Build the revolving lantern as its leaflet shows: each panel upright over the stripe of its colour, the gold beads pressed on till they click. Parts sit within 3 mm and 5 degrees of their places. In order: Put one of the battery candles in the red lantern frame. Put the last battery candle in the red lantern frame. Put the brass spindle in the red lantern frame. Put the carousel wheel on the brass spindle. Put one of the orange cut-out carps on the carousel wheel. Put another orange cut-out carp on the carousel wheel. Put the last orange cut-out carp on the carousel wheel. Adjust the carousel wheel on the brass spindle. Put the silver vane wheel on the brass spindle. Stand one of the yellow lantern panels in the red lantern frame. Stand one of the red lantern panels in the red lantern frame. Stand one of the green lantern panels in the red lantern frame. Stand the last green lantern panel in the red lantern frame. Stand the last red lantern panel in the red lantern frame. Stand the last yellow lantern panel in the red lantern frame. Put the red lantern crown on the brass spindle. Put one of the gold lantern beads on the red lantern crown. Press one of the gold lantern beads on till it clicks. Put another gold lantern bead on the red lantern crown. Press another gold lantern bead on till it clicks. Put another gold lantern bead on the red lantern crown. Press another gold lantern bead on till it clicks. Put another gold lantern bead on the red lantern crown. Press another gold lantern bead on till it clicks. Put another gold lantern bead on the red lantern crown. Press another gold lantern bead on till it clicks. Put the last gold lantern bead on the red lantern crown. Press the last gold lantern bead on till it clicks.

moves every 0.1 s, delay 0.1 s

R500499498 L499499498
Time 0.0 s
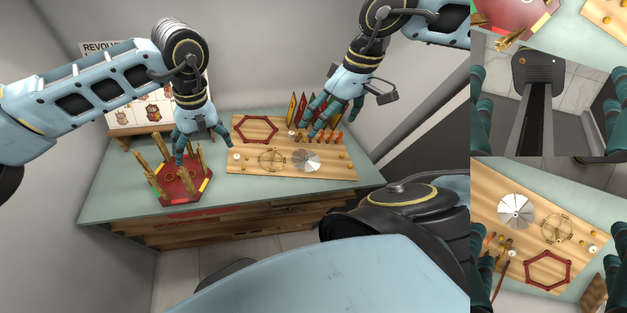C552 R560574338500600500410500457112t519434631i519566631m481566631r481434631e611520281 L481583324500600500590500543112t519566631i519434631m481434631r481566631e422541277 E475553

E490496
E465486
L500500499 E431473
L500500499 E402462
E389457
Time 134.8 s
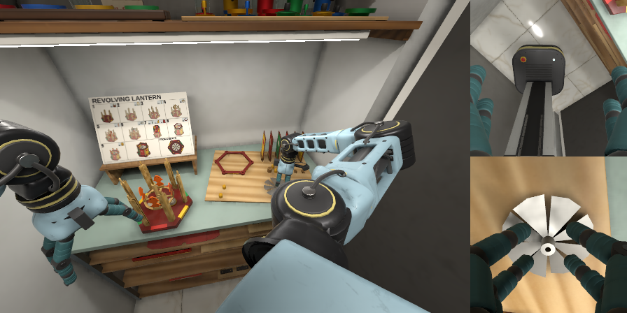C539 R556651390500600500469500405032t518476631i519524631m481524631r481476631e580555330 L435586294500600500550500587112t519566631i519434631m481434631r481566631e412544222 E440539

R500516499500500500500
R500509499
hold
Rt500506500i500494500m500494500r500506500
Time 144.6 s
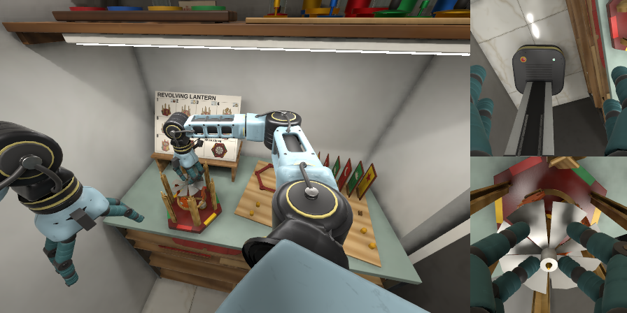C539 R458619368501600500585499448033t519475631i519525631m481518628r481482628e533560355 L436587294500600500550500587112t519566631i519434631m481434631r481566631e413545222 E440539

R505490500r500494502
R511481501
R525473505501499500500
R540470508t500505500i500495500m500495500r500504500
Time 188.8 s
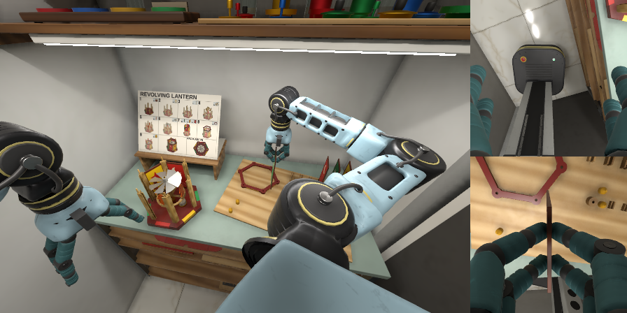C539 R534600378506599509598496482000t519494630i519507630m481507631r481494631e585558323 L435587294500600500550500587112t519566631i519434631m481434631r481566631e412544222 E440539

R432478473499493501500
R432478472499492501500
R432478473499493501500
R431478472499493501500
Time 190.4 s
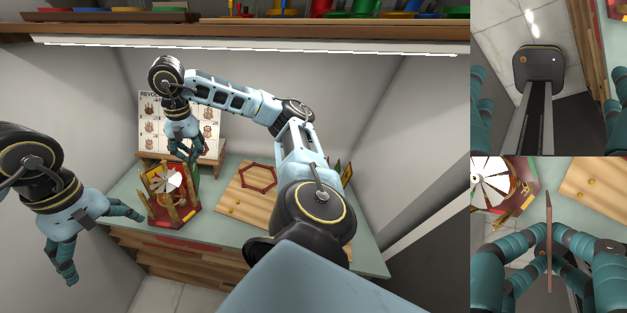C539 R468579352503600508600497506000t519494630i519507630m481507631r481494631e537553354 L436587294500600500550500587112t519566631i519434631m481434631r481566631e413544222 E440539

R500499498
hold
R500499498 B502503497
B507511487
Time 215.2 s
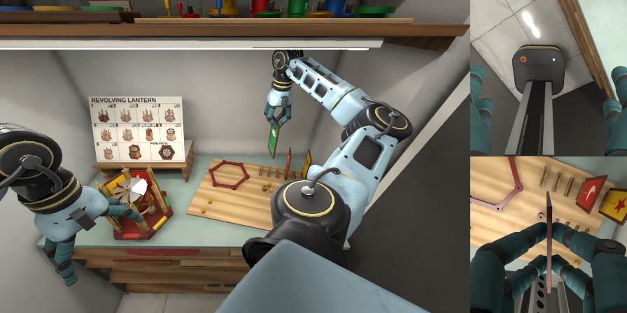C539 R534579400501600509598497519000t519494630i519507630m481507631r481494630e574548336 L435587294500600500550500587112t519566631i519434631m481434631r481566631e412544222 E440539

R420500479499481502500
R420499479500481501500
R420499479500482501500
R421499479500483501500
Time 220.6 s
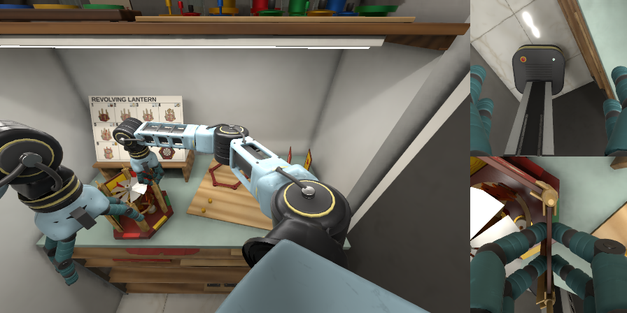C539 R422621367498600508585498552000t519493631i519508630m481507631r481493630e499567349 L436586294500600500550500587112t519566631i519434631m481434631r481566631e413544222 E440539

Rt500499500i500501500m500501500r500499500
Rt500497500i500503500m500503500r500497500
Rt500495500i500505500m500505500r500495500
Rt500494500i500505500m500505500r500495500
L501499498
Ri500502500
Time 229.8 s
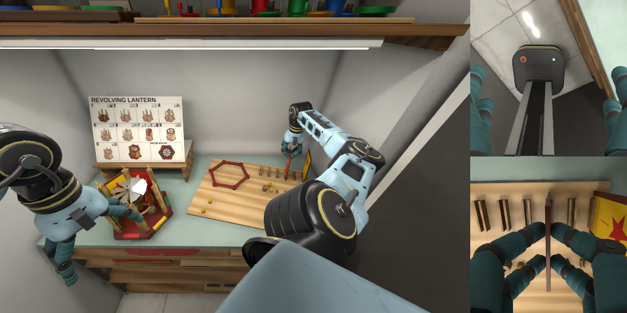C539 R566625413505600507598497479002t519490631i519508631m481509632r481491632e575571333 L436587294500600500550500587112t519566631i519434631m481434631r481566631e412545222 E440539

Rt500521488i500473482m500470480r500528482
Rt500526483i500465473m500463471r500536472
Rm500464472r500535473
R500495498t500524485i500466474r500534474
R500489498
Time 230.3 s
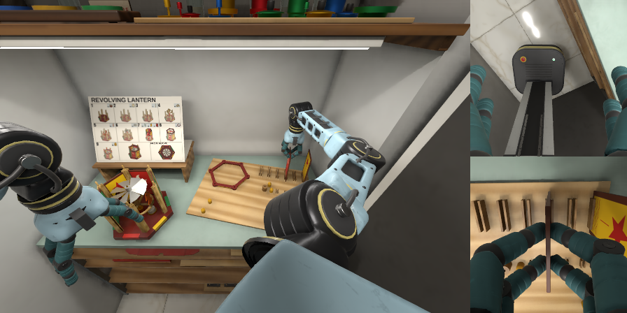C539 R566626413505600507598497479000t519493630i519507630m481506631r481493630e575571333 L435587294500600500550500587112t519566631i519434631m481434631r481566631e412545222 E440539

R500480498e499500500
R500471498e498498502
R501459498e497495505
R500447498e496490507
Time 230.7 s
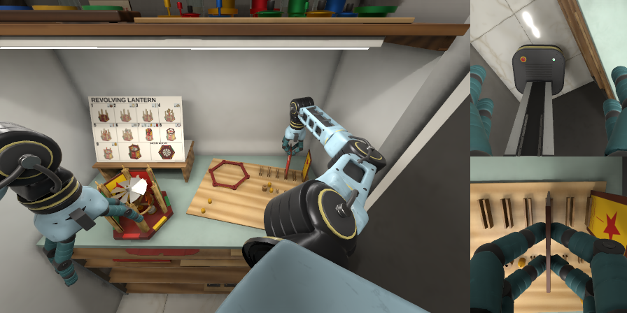C539 R566618413505600508598497479000t519493630i519507630m481506631r481493630e575570333 L435587294500600500550500587112t519566631i519434631m481434631r481566631e412545222 E440539

R500436498e494486509
R500429498
R500427498
R500429498e489469515
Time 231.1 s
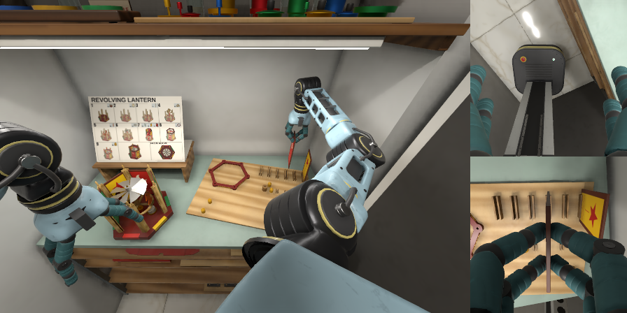C539 R566597413504600508598497479000t519493630i519507630m481506631r481493630e574566336 L435587294500600500550500587112t519566631i519434631m481434631r481566631e412545222 E440539

R499438498e489470513
R499451498e490475511
R498466498
R499481498
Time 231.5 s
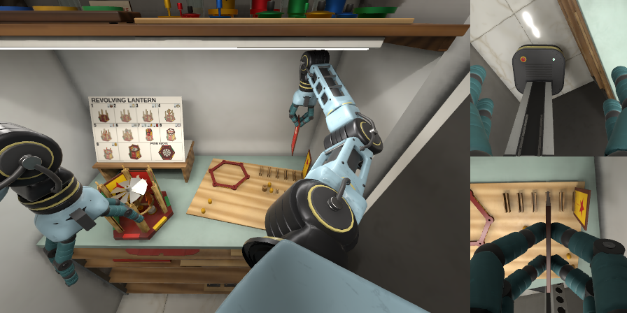C539 R566581413504600508598497479000t519493630i519507630m481506631r481493630e571558339 L436587294500600500550500587112t519566631i519434631m481434631r481566631e412545222 E440539

hold
hold
hold
hold
R494498493500495500500
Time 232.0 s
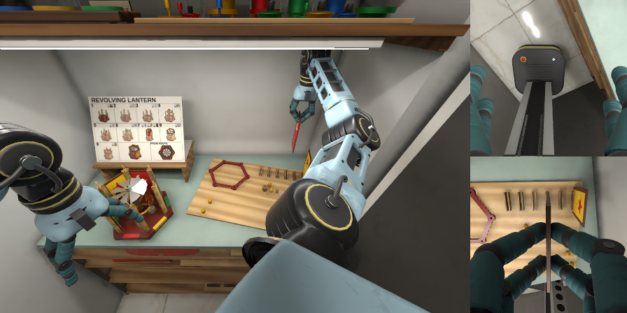C539 R566579413505600507598497479000t519493630i519507630m481506631r481493630e570557340 L436587294500600500550500587112t519566631i519434631m481434631r481566631e412545222 E440539

R488498487500491501500e510500493
R482498482500487501500e514500488
R479499478500485502500e517498485
R474498475500483502500e517495484
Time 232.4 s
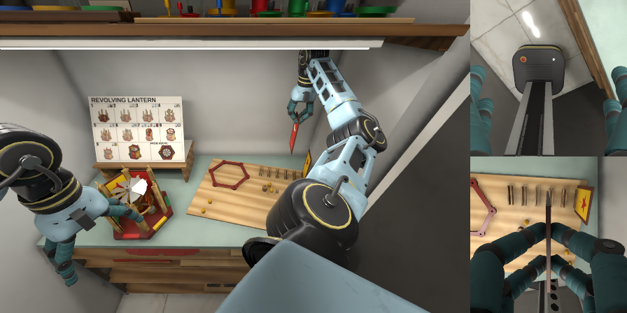C539 R562579409504600508599497490000t519493630i519507630m481506631r481493630e574557337 L436587294500600500550500587112t519566631i519434631m481434631r481566631e412545222 E440539

R470499472500480502500e517492483 Le501498501
R464499469499477501500e515488483
R458499465499475501500e514486483
R452499462499471501500e512482484
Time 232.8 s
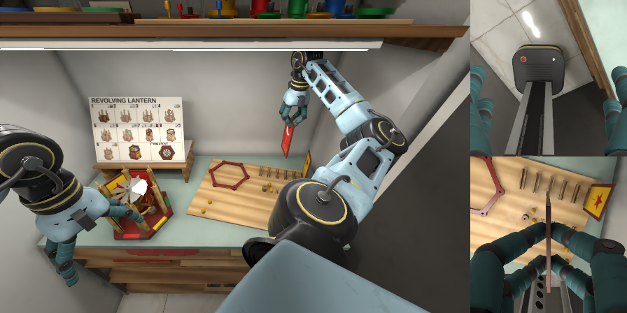C539 R551579401501600509599497512000t519493630i519507630m481506631r481493630e579555331 L435587294500600500550500587112t519566631i519434631m481434631r481566631e412545222 E440539

R446499459499469501500e509479486
R441499456499466501500e506475488
R437499454499464501500e500476495
R434500454498463501500e495483503
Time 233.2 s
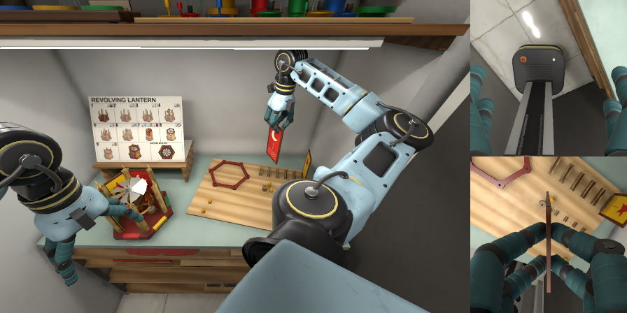C539 R534578388499600509589497545000t519493630i519507630m481506631r481493630e581547327 L436587294500600500550500587112t519566631i519434631m481434631r481566631e412544222 E440539

R432500455498463501500t500523486i500466473
R431500456498463501500
R429500458499464501500
R429500460499464501500
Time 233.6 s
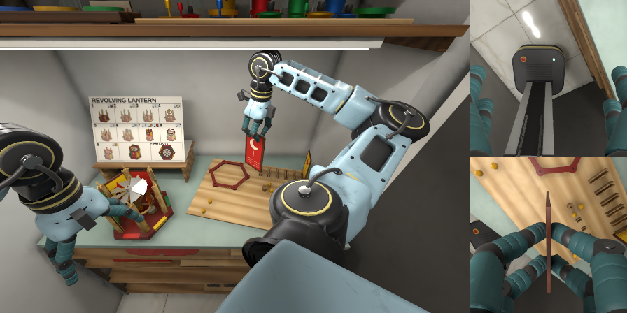C539 R513579375496600507565497576000t519493630i519507630m481506631r481493630e577546333 L436587294500600500550500587112t519566631i519434631m481434631r481566631e412544222 E440539

R428500461499465501500
R427499463499466501500
R425499465499468501500
R425499467499469501500
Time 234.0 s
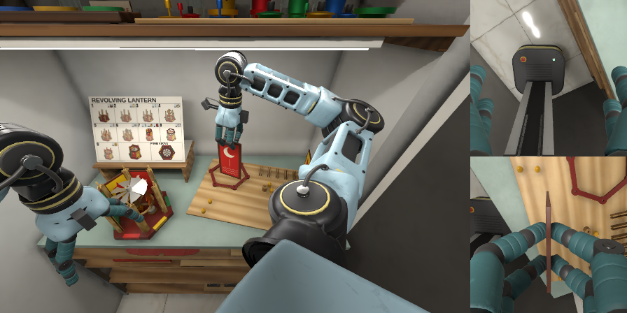C539 R490579364494600504534498594000t519493630i519507630m481506631r481493630e563551345 L436587294500600500550500587112t519566631i519434631m481434631r481566631e412544222 E440539

R424500469499471501500
R424500472499473501500e421521526 Le501499501
R423500473500475501500e420514518
R424499475500477501500e424501511
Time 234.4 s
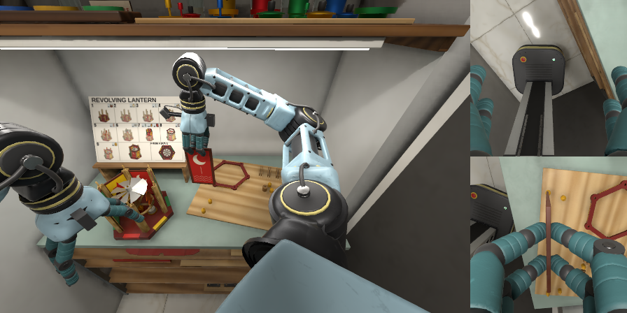C539 R467579356493600501504499600000t519493630i519507630m481506631r481493630e539558354 L436587294500600500550500587112t519566631i519434631m481434631r481566631e413544222 E440539

R424499477500479501500e429490503 Le501499501
R428499480501482501500e437481498 Le501499501
R432498484501485501500e442479494 Le501503502
R437498486501489502500
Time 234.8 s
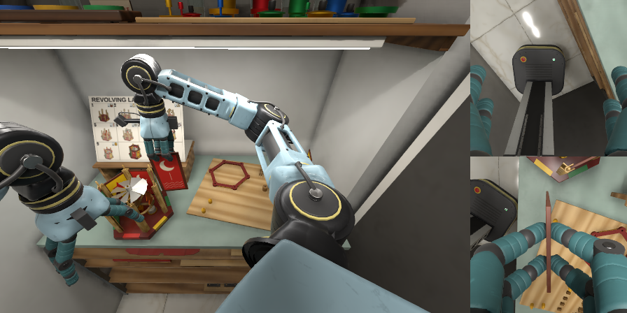C539 R444579349494600499483500599000t519493630i519507630m481506631r481493630e518554354 L436587294500600500550500587112t519566631i519434631m481434631r481566631e413544222 E440539

R440498488501492502500
R443499489501495502500
R445499489
R447500488501501501500
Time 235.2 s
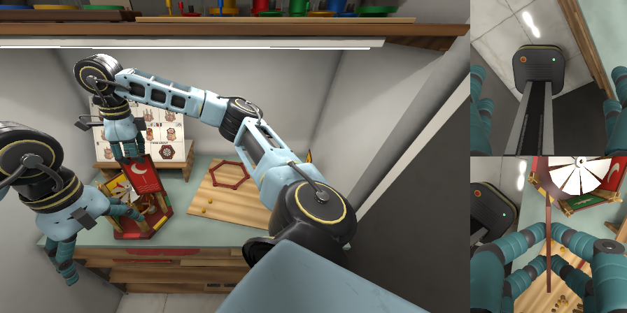C539 R426579346493600498476500597000t519493630i519507630m481506631r481493630e501550350 L436587294500600500550500587112t519566631i519434631m481434631r481566631e413544222 E440539

R448500486501504501500
R452500483501508501500
R458499481501512501500
R469499480501514502500
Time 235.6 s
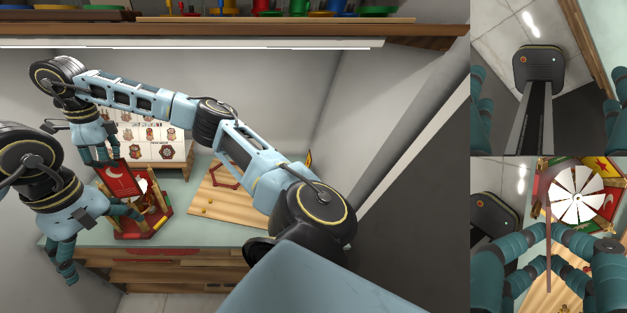C539 R410579341494600499481500598000t519493630i519507630m481506631r481493630e487548341 L436587294500600500550500587112t519566631i519434631m481434631r481566631e413544222 E440539

R479499481501514502500
R488499483501512502500
R494499486501510501500
R498499490
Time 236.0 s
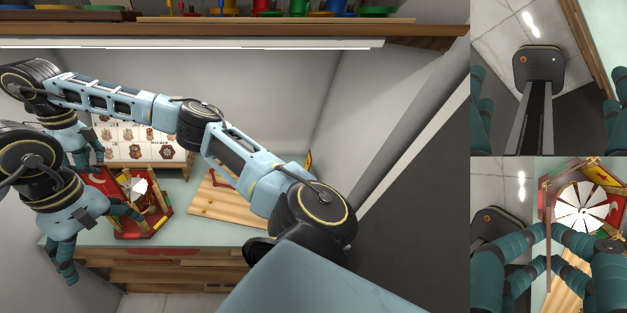C539 R405579336492600501495499600000t519493630i519507630m481506631r481493630e482547337 L436587294500600500550500587112t519566631i519434631m481434631r481566631e413544222 E440539

hold
hold
hold
hold
R501503498
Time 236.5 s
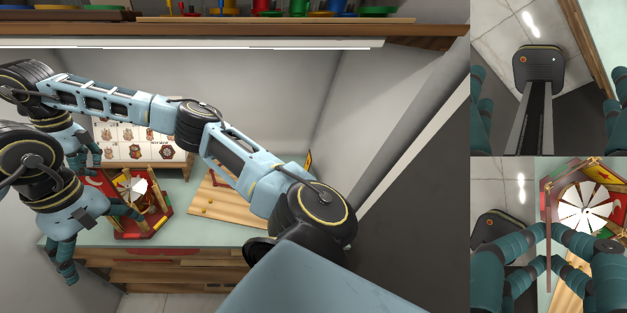C539 R404579335492600501498498600000t519493630i519507630m481506631r481493630e482547337 L436587294500600500550500587112t519566631i519434631m481434631r481566631e413544222 E440539

R502506498
R502509498
R501510498
R501514498
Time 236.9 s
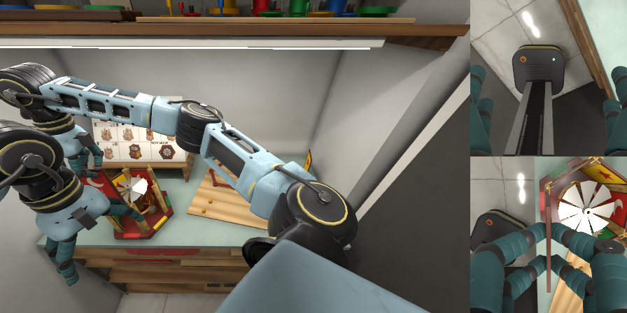C539 R405581334492600501498498600000t519493630i519507630m481506631r481493630e482548337 L436587294500600500550500587112t519566631i519434631m481434631r481566631e413544222 E440539

R501520498t500522487
R501529498
R501538499
R501544499
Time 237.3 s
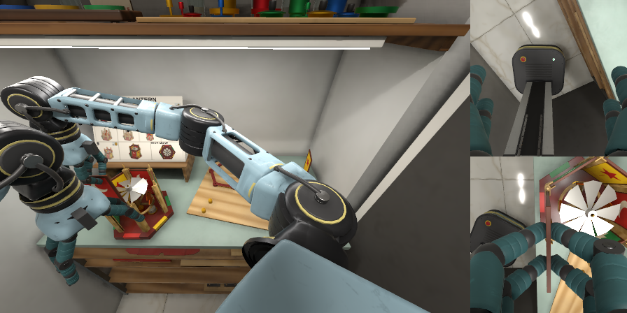C539 R404589334492600501498498600000t519493630i519506630m481506631r481493630e483552339 L436587294500600500550500587112t519566631i519434631m481434631r481566631e413544222 E440539

R501547499
R501547499
R501548498
R501548498
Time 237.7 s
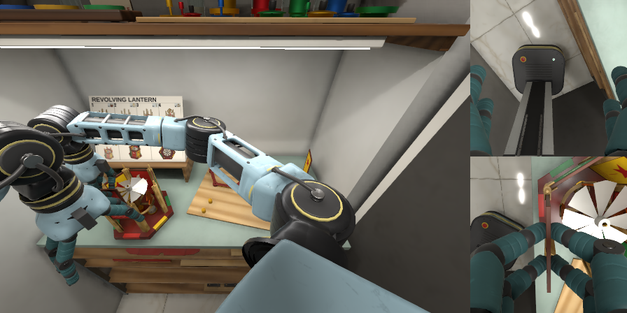C539 R404604334493600501498499600000t519493630i519506630m481506631r481493630e485559340 L436587294500600500550500587112t519566631i519434631m481434631r481566631e413544222 E440539

R501546498
R501540499
R501532499
R501524499
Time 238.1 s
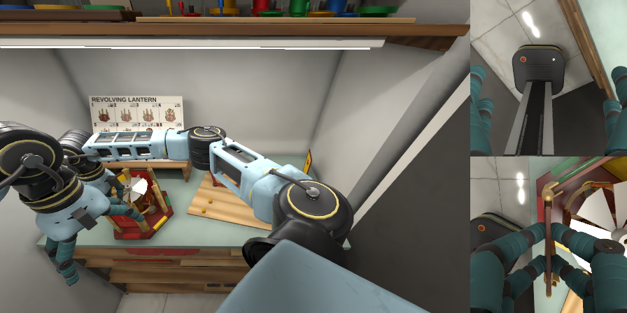C539 R404617335493600501498499600000t519493630i519506630m481506631r481493630e485565340 L436587294500600500550500587112t519566631i519434631m481434631r481566631e413544222 E440539

R501517498
hold
hold
R501501499
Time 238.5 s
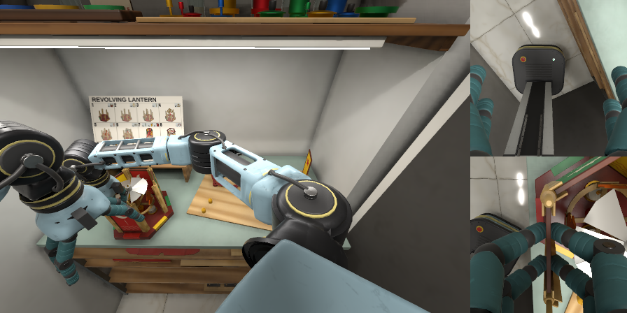C539 R404622334492600501498499600000t519493630i519506630m481506631r481493630e485566340 L436587294500600500550500587112t519566631i519434631m481434631r481566631e413544222 E440539

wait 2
Rt500512495i500480489m500480489r500519489
Rt500499500i500500501m500501500r500500501
Rt500498500i500502500m500502500r500498500
Rt500496500i500504500m500504500r500496500
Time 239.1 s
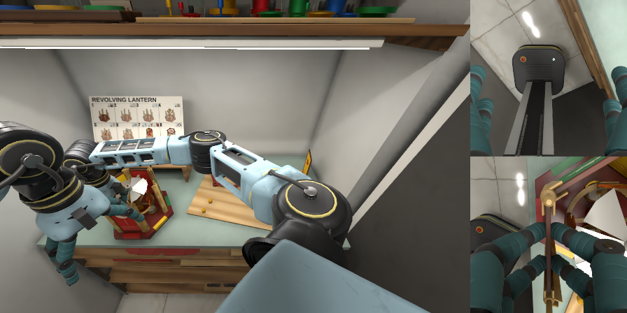C539 R404622335492600501498499600001t519491631i519508631m481509631r481491631e485566340 L436587294500600500550500587112t519566631i519434631m481434631r481566631e413544222 E440539

Ri500503499
hold
Rt500498500i500502500m500503500r500498500
Ri500502500m500503500r500498500
R501494498t500498500
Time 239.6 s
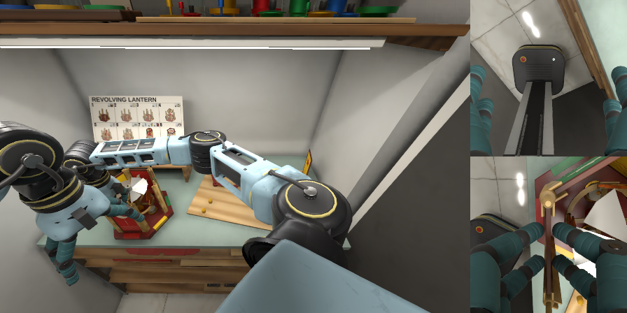C539 R405622334492600501498499600008t519488630i519512630m481512631r481488631e485567340 L436587294500600500550500587112t519566631i519434631m481434631r481566631e413544222 E440539

R500487499i500502500
R500476499r500499500
R500466499
R501463498
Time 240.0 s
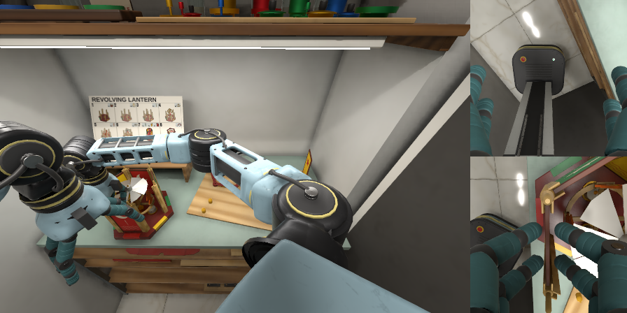C539 R404616335492600501498499600011t519486631i519514630m481514631r481487631e485564340 L436587294500600500550500587112t519566631i519434631m481434631r481566631e413544222 E440539

R501466498
R501475498
hold
hold
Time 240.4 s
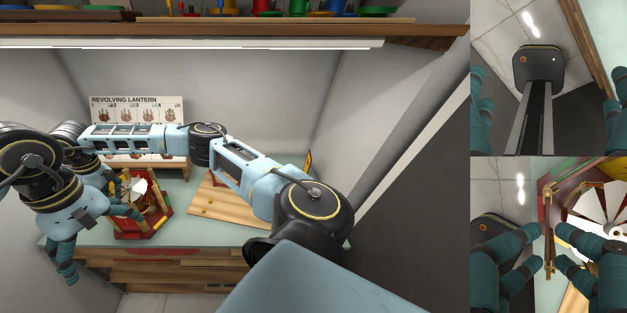C539 R404608335492600501498498600011t519486631i519514630m481514631r481486631e485561340 L436587294500600500550500587112t519566631i519434631m481434631r481566631e413544222 E440539

hold
R501498499
hold
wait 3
Re499489500
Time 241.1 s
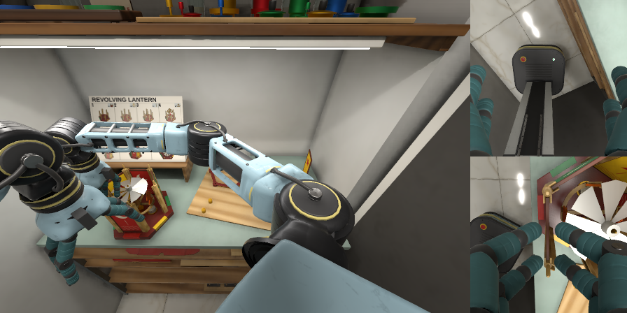C539 R404607335492600501498499600011t519486631i519514630m481514631r481486631e485560340 L436587294500600500550500587112t519566631i519434631m481434631r481566631e413544222 E440539

R500499498e500478500 Le500500500
R500499498e500468499
Re499466497
Re499465495
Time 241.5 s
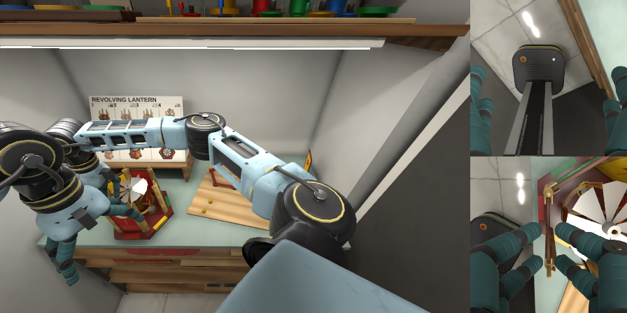C539 R404607334492600501497498600011t519486631i519514630m481514631r481486631e485553340 L436587294500600500550500587112t519566631i519434631m481434631r481566631e413544222 E440539

Re498467493
Re497466490
Re496473490
hold
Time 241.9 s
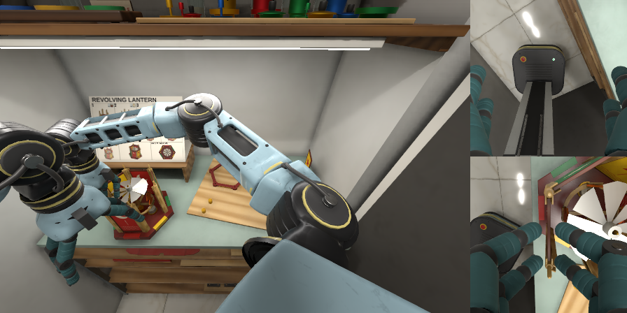C539 R404608334492600501497498600011t519486631i519514630m481514631r481486631e485542338 L436587294500600500550500587112t519566631i519434631m481434631r481566631e413544222 E440539

hold
hold
hold
R501499499
hold
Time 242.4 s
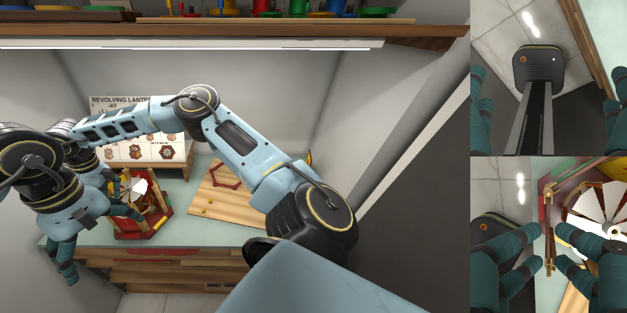C539 R404607334492600501498499600011t519486631i519514630m481514631r481486631e485540337 L436587294500600500550500587112t519566631i519434631m481434631r481566631e413544222 E440539

R502499499
R510496502500502500500
R520494506500505500500
R536493512500510500500
R550494518500514500500t500496500i500504500m500504500r500496500
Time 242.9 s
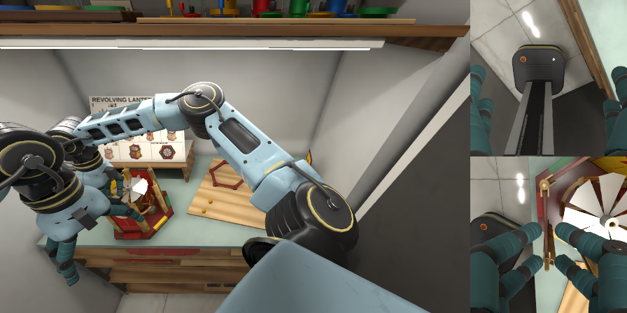C539 R409606336492600502502498600011t519486631i519514630m481514631r481486631e489538341 L436587294500600500550500587112t519566631i519434631m481434631r481566631e413544222 E440539

R561497522500517500500
R568500525500519500500e561493525
R572503526500520499500e565500523
R574504526500520499500e567509520
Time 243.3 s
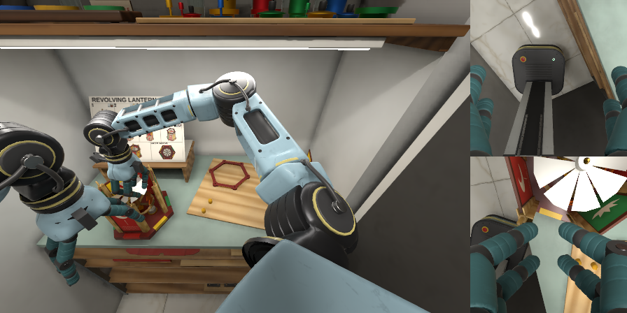C539 R428606344491600504521498598019t519482631i519517631m481517631r481483631e508536349 L436587294500600500550500587112t519566631i519434631m481434631r481566631e413544222 E440539

R574504526500520498500e570519517
R574504526500521498500e571522511
R573504526500521499500e571531506
R574504526500521499500
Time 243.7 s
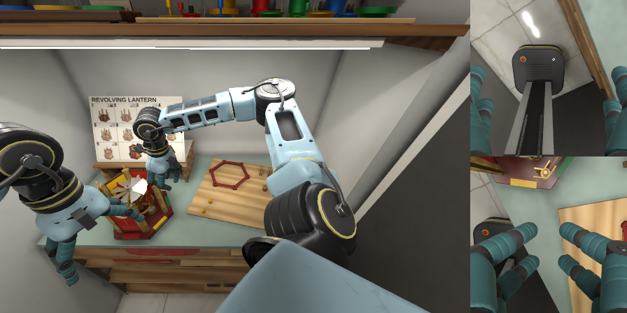C539 R451607353493600505541498591019t519482631i519518631m481518631r481482631e531542354 L436587294500600500550500587112t519566631i519434631m481434631r481566631e413544222 E440539

R574504527500521499500
R574505528500521498500
R574505527500520498500
R574505527500520498500
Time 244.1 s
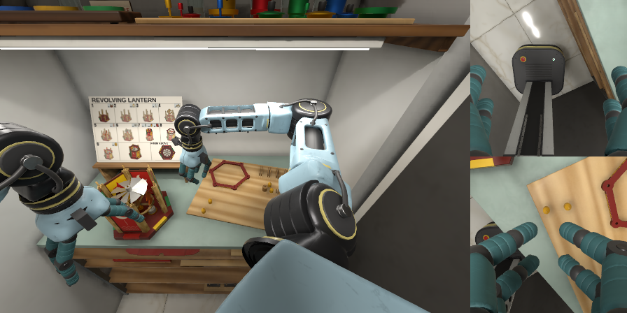C539 R473609362493600506560499580019t519482631i519518631m481518631r481482631e552555350 L436587294500600500550500587112t519566631i519434631m481434631r481566631e412544222 E440539

R574505527500521498500
R574504527500521498500e546540467
R575505527500521498500e541536465
R575505527500521498500e536532464
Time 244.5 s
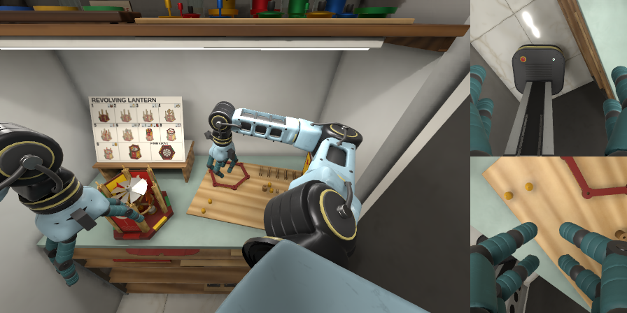C539 R495610371495600507576499565019t519482631i519518631m481518631r481482631e569567340 L436587294500600500550500587112t519566631i519434631m481434631r481566631e412544222 E440539

R575505526500521498500e532521465
R575504527500521498500e528513467
R575504526500521498500e524507470
R575504527501520498500e522498473
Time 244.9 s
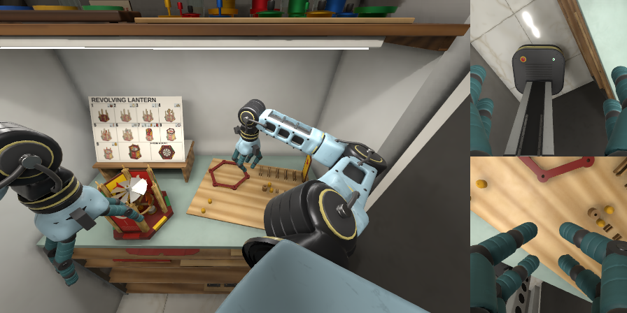C539 R517612380497600507588499547019t519482631i519518631m481518631r481482631e578573330 L436587294500600500550500587112t519566631i519434631m481434631r481566631e412544222 E440539

R575504527501520498500
R576504528501521498500
R576504527501521498500
R575504527500521498500e507499489
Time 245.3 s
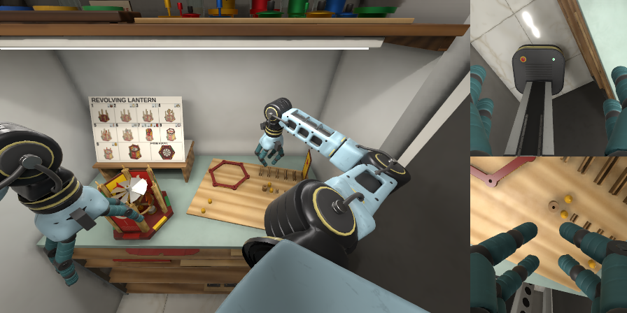C539 R540613389499600508596499527019t519482631i519518631m481518631r481482631e584572323 L436587294500600500550500587112t519566631i519434631m481434631r481566631e412544222 E440539

R575503527501520498500e504500494
R575503527501520499500e501499499
R575504527501521499500e499497503
R574504527501521499500e496494509
